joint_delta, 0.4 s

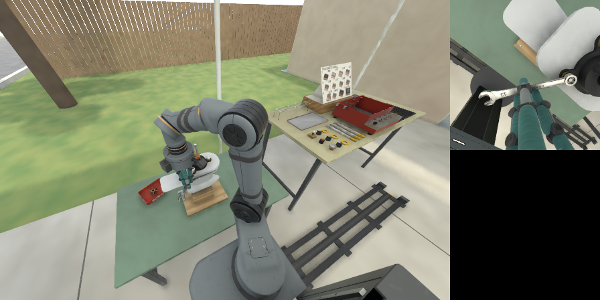R joints 21 -57 2 112 -22 77 -71, 431 99 326, 0 0 -100, 100 -9 0, 21. Torso joints 643. Base. Camera 15 130 864, 66 -34 -67, -45 -89 0

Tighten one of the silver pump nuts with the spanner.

R464538533460503504659479 B500500500
